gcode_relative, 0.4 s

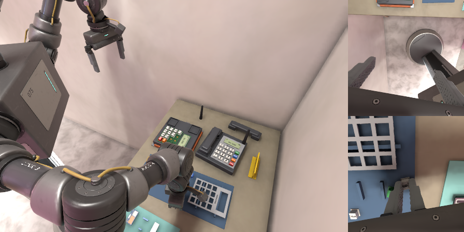R 553 -350 24, 0 0 -100, -40 -92 0, 13. L 376 70 394, 0 0 -100, -76 -65 0, 110. Base. Camera 495 -614 754, 12 69 -71, 98 -19 -1

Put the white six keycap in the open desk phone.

T1 G91 G1 X2.7 Y37.7 Z39.1 A-0.6 B1.4 C-14.5 S11.3
